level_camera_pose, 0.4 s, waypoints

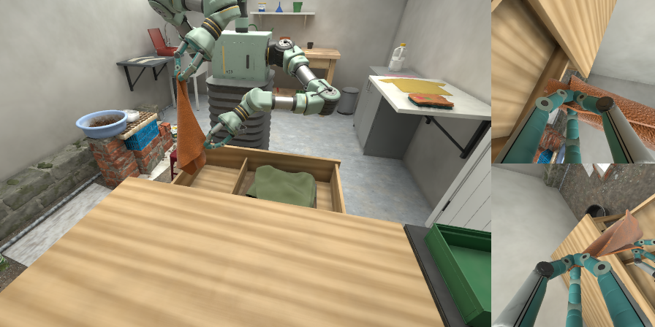R -203 167 729, -61 71 -37, 78 61 -11, 0, tips 0 -4 148, 6 3 148, -8 9 147. L -137 410 722, -73 55 -41, -17 -72 -67, 0, tips 0 6 147, 6 -2 147, -9 -7 148. Base. Camera 1358, 0 57 82, 100 -1 0
R449542432439571463578561489000t500500500i500500500m500500500 L466602430427555459483428433000t500500500i500500500m500500500 B500500500

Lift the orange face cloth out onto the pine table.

R449542432439571463578561489052t500534473i461478458m537474462 L466602430427555459483428433052t500467475i461520460m541525459
